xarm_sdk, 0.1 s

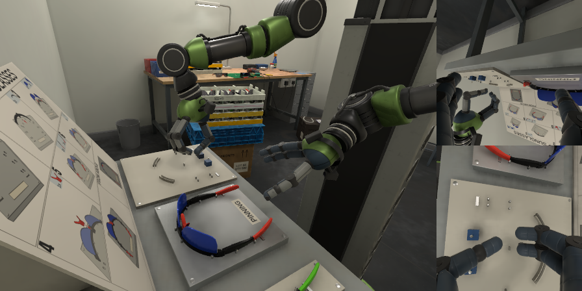R 332 -248 41, 30 34 -89, 95 -4 30, 16, tips 0 -17 130, 12 16 131, -12 16 130. L 243 -71 48, 53 -63 -57, 73 68 -6, 126, tips 0 75 145, 12 -74 147, -12 -74 147. Base. Camera 614 184 313, -59 -69 -43, -77 63 4
right.set_servo_cartesian([332.3, -248.0, 41.0, 161.1, -19.5, 94.3])
right.set_gripper_position(108)
right.move_thumb(0.0, -17.1, 129.6)
right.move_index(11.5, 15.9, 130.6)
right.move_middle(-11.5, 16.2, 130.4)
left.set_servo_cartesian([243.1, -70.6, 48.0, -173.8, 55.0, 138.0])
left.set_gripper_position(850)
left.move_thumb(0.0, 75.2, 145.4)
left.move_index(11.5, -74.1, 146.5)
left.move_middle(-11.5, -74.1, 146.5)
base.move(0.0, 0.0, 0.0)

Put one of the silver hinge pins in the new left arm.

right.set_servo_cartesian([330.3, -248.3, 41.2, 161.7, -10.3, 102.8])
right.set_gripper_position(113)
right.move_thumb(0.0, -17.5, 129.9)
right.move_index(11.5, 16.0, 130.5)
right.move_middle(-11.5, 16.5, 130.6)
left.set_servo_cartesian([243.2, -70.7, 48.0, -173.9, 55.0, 138.0])
base.move(0.0, -0.1, 0.0)
